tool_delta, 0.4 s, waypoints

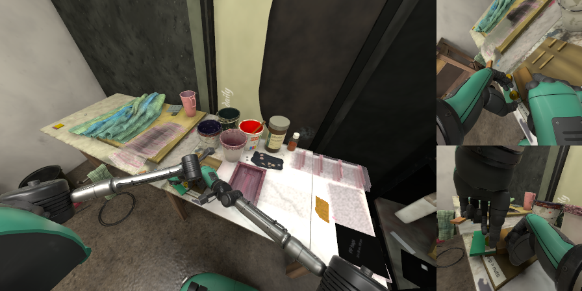R -130 562 385, -67 69 28, -18 -51 84, 0, tips 21 44 80, 17 51 125, 6 44 75, -10 40 66, -22 38 60. L -160 542 350, 2 100 -1, 78 -2 -62, 34, tips 15 -22 124, 23 -71 125, 6 -72 125, -10 -40 66, -21 -39 59. Base. Camera 595, -3 69 73, 100 4 0

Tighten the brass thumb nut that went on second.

R495496505501499501500t500500500i498504501m500500500r500500500l500500500 L501499511501501504484t501493499i500505500m500506499r500500499l500500499 B500500500
